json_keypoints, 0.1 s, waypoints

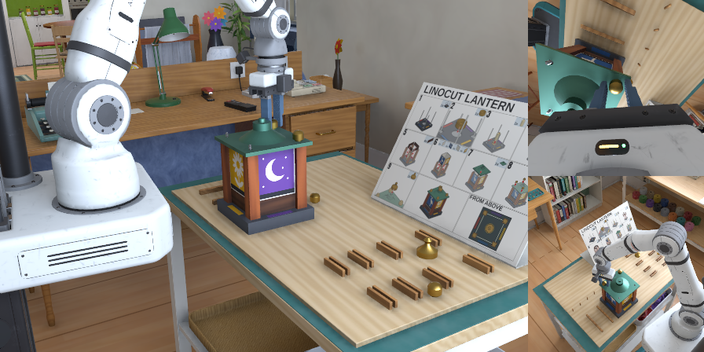R 481 194 1024, -1 0 -100, 85 52 -1, 31. Base. Camera -30 -1060 1368, 34 88 -33, 93 -37 -3
{"arm": {"points": [481.6, 194.3, 1143.9, 459.2, 180.8, 1024.0, 502.7, 207.6, 1023.8]}, "base": [0.0, 0.0, 0.000]}

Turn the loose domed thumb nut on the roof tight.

{"arm": {"points": [481.0, 194.7, 1144.7, 470.0, 181.5, 1024.8, 490.9, 207.1, 1024.6]}, "base": [-0.1, 0.0, 0.000]}
